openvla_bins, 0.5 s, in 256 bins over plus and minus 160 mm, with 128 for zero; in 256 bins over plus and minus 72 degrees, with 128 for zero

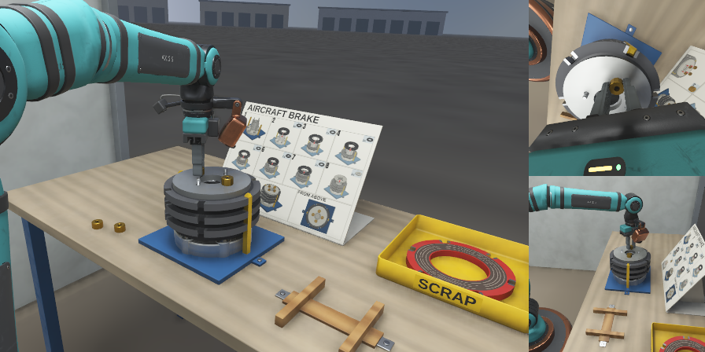R -147 -18 910, -4 94 35, -1 -35 94, 23. Camera 482, 4 -94 -35

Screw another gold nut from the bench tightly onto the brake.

128 128 128 126 164 141 88
